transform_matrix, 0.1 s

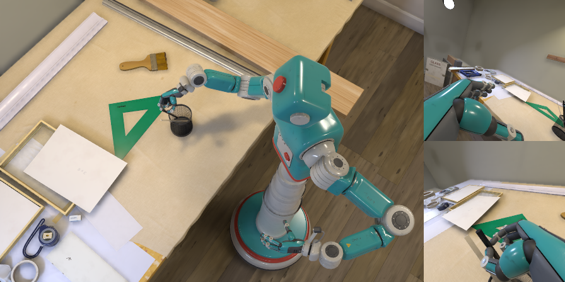R 363 -299 153, 51 67 -55, 70 -69 -19, 0, tips 10 21 72, 12 35 72, 4 29 45, -7 27 40, -15 27 36. L 227 221 246, 18 -95 -24, -98 -16 -12, 63, tips 10 8 81, 14 -69 82, 3 -70 83, -8 -70 80, -19 -69 68. Camera 527 479 1510, -18 -41 -90, -92 39 0
right matrix: 0.498 0.704 0.506 0.363 0.289 -0.685 0.668 -0.299 0.817 -0.187 -0.545 0.153; gripper: 0.000; thumb: 0.010 0.021 0.072; index: 0.012 0.035 0.072; middle: 0.004 0.029 0.045; ring: -0.007 0.027 0.040; little: -0.015 0.027 0.036
left matrix: -0.072 -0.980 0.184 0.227 -0.259 -0.159 -0.953 0.221 0.963 -0.116 -0.243 0.246; gripper: 0.063; thumb: 0.010 0.008 0.081; index: 0.014 -0.069 0.082; middle: 0.003 -0.070 0.083; ring: -0.008 -0.070 0.080; little: -0.019 -0.069 0.068

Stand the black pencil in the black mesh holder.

right matrix: 0.508 0.702 0.499 0.358 0.294 -0.686 0.665 -0.300 0.810 -0.191 -0.555 0.130; thumb: 0.011 0.024 0.071; index: 0.013 0.032 0.071; little: -0.014 0.027 0.035
left matrix: -0.072 -0.980 0.184 0.227 -0.260 -0.159 -0.952 0.221 0.963 -0.116 -0.243 0.246
